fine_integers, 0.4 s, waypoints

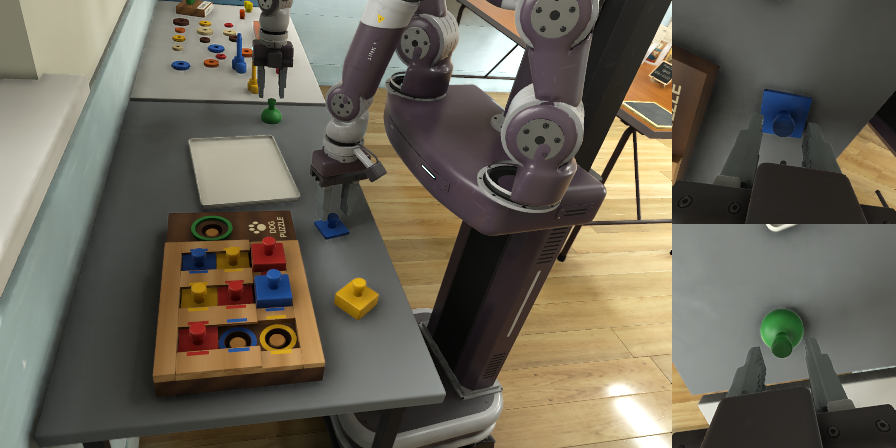R 300 -480 77, 0 1 -100, 99 -12 0, 40. L 283 -6 48, 0 0 -100, -99 -16 0, 40. Base. Camera 588 718 603, -32 -73 -60, -94 31 12
29989,-47954,7706,-23452,-20760,-85,4026,28265,-621,4823,23959,-20315,-49,4011,0,0,0

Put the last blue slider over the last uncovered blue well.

30007,-47974,7688,-23452,-20761,-78,4026,28262,-667,3106,23956,-20310,-44,4011,1,1,-1
